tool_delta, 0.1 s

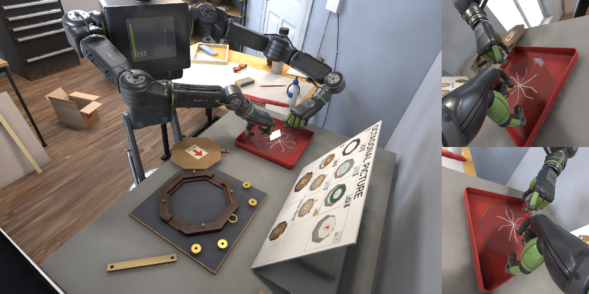R 169 582 778, 10 99 3, 96 -10 25, 26, tips 16 19 107, 16 76 108, 6 44 74, -10 41 66, -21 39 59. L 309 582 828, -10 99 -4, 90 11 42, 26, tips 17 -19 106, 16 -76 108, 6 -44 74, -10 -40 66, -22 -39 60. Base. Camera 632, 2 64 77, 100 -4 0

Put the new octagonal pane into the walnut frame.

R500500500500500500501t500500500i500500500m500500500r500500500l500500500 L500500500t500500500i500500500m500500500r500500500l501500500 B501492519
